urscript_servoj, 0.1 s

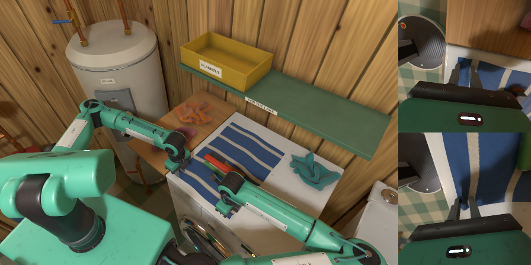R joints 79 61 -92 138 -102 87 4, 378 -237 13, 0 0 -100, 96 -28 0, 22. L joints 86 23 -96 114 83 -85 -16, 462 21 13, 0 0 -100, 96 -28 0, 23. Torso joints 580. Base. Camera 11 -306 899, 59 29 -75, 41 -91 -3
servoj([1.3811, 1.0688, -1.5993, 2.4134, -1.7801, 1.5147, 0.0649]) # right
rq_move(205) # right
servoj([1.4929, 0.4087, -1.6700, 1.9857, 1.4458, -1.4798, -0.2722]) # left
rq_move(202) # left
set_torso([0.580])
set_base([0.000, 0.000, 0.0000])

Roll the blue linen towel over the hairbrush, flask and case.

servoj([1.3774, 1.0683, -1.6028, 2.4117, -1.7855, 1.5130, 0.0646]) # right
servoj([1.4895, 0.4071, -1.6723, 1.9849, 1.4400, -1.4785, -0.2704]) # left
set_base([0.000, 0.000, 0.0005])
